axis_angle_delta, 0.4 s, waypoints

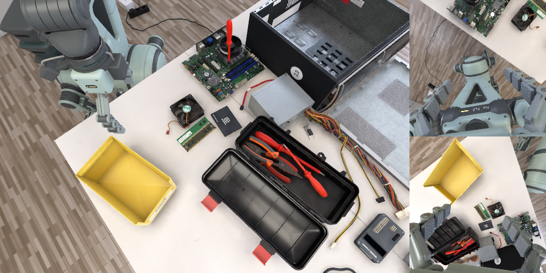R 382 -500 304, 0 -1 -100, -4 100 -1, 116. L 329 -59 327, 0 0 -100, 0 -100 0, 116. Camera 610 -748 764, -8 37 -92, 99 9 -5

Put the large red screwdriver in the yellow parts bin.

right position: 4.0 1.2 -1.4; rotation: -0.18 0.01 0.98 19.8; gripper: 5.9
left position: 1.4 2.7 0.0
